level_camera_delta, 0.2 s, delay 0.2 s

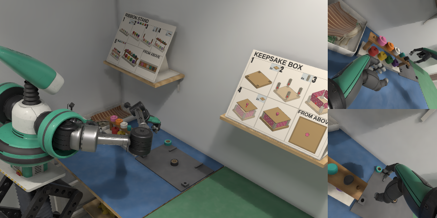R -63 1028 1650, -2 100 2, 70 0 71, 56, tips 15 12 125, 24 82 126, 6 82 125, -10 40 66, -22 40 59. L -364 1075 1731, 71 24 -66, -61 -26 -75, 22, tips 15 -28 124, 21 -66 126, 4 -66 125, -13 -66 122, -27 -68 109. Base. Camera 1165, 0 47 88, 100 -1 0

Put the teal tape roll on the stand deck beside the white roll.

R562546544500502499501t500501500i500500500m500500500r500500500l500500500 L500500500500500500501i500500499m500499500l500500500 B500500500
